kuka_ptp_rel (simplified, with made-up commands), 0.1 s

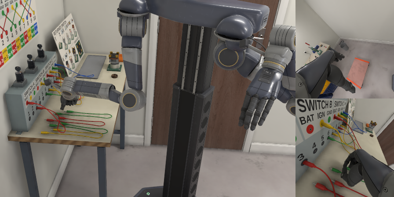R joints -33 26 106 93 -61 -63 93, 208 -539 38, 16 -28 -95, -86 -51 1, 0, tips 17 39 107, 19 51 108, 7 44 73, -10 40 65, -21 39 59. L joints -75 -67 145 130 94 -111 14, 266 368 405, 0 0 -100, -100 0 0, 96, tips 15 12 123, 21 -106 124, 4 -106 125, -13 -107 122, -28 -104 102. Torso joints 701. Base. Camera 1074 550 885, -72 -48 -50, -58 81 5

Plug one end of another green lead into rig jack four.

R: PTP_REL {A1 -0.26, A2 -0.29, A3 0.34, A4 -0.61, A5 0.36, A6 0.44, A7 -0.40}
R: SET_middle({middle_x 0.0, middle_y 0.0, middle_z -1.0})
R: SET_ring({ring_x 0.0, ring_y 0.0, ring_z -1.0})
R: SET_little({little_x 0.2, little_y 0.0, little_z -1.5})
